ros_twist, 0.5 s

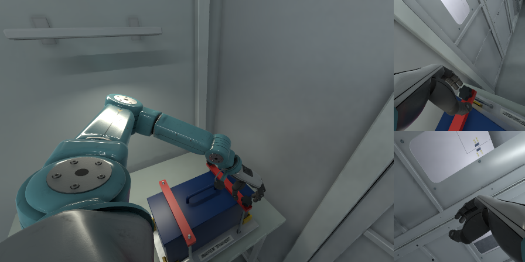R 432 -444 1027, 43 -31 -85, 89 -2 46, 30, tips 15 24 124, 21 69 125, 4 69 125. L 428 287 957, 0 0 -100, -82 57 0, 48, tips 15 -15 124, 21 -78 125, 4 -78 125. Base. Head 57 33. Camera 93 75 1459, 46 70 -54, 84 -54 0

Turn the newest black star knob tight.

right_twist: {linear: {x: 0.000, y: 0.000, z: 0.000}, angular: {x: 0.00, y: 0.00, z: 0.00}}
right_gripper: {position: 0.030}
right_thumb: {thumb_x: 0.000, thumb_y: 0.000, thumb_z: 0.000}
right_index: {index_x: 0.000, index_y: 0.000, index_z: 0.000}
right_middle: {middle_x: 0.000, middle_y: 0.000, middle_z: 0.000}
left_twist: {linear: {x: 0.000, y: 0.000, z: -0.012}, angular: {x: 0.00, y: 0.01, z: 0.01}}
left_gripper: {position: 0.035}
left_thumb: {thumb_x: 0.000, thumb_y: -0.015, thumb_z: 0.001}
left_index: {index_x: 0.000, index_y: 0.015, index_z: 0.000}
left_middle: {middle_x: 0.000, middle_y: 0.015, middle_z: 0.000}
cmd_vel: {linear: {x: 0.000, y: 0.000}, angular: {z: 0.000}}
head: {pan: 0.00, tilt: 0.00}
